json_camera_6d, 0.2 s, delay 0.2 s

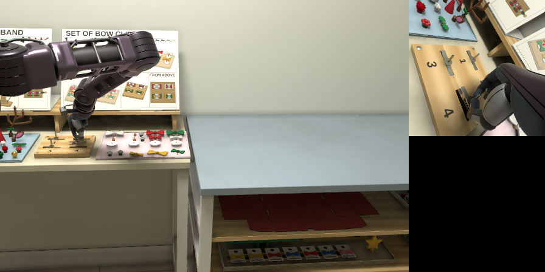R -413 10 1343, 1 93 36, -62 -27 73, 0, tips 14 30 90, 16 44 92, 6 36 60, -8 34 54, -18 33 48. Base. Camera 578, 3 -92 -38
{"arm": {"position": [-0.413, 0.010, 1.343], "rotation": [-0.782, 0.235, -0.578, -0.624, -0.272, 0.733], "gripper": 0.000, "thumb": [0.014, 0.030, 0.090], "index": [0.016, 0.044, 0.092], "middle": [0.006, 0.036, 0.060], "ring": [-0.008, 0.034, 0.054], "little": [-0.018, 0.033, 0.048]}, "base": [0.000, 0.000, 0.000]}

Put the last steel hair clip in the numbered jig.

{"arm": {"position": [-0.413, 0.012, 1.344], "rotation": [-0.804, 0.230, -0.549, -0.595, -0.281, 0.753], "gripper": 0.000, "thumb": [0.014, 0.032, 0.090], "index": [0.016, 0.042, 0.091], "middle": [0.006, 0.036, 0.060], "ring": [-0.008, 0.034, 0.053], "little": [-0.018, 0.033, 0.049]}, "base": [0.000, 0.000, 0.000]}
